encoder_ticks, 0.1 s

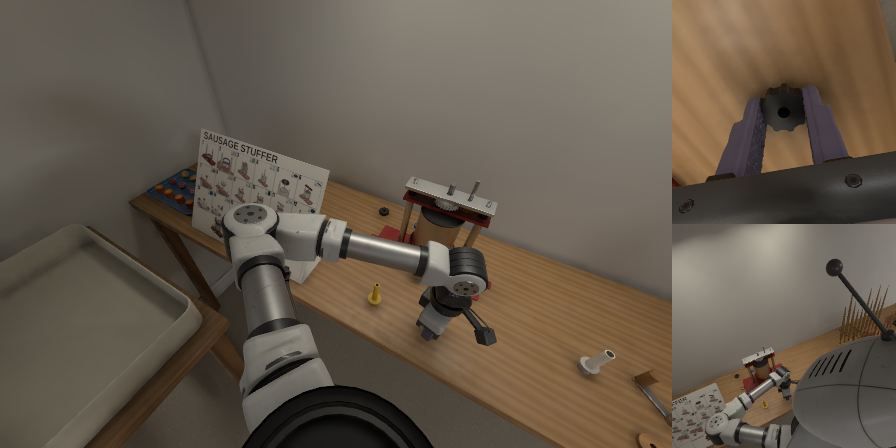R joints -30 86 99 132 100 86 32, 524 -210 15, 1 0 -100, -71 70 -1, 29. Torso joints 601. Base. Camera 251 1 615, 71 1 -70, 1 -100 0
1710,3028,3179,3551,3181,3022,2407,29,601,0,0,2048

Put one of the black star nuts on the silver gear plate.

1710,3032,3174,3552,3175,3025,2407,0,601,0,0,2048
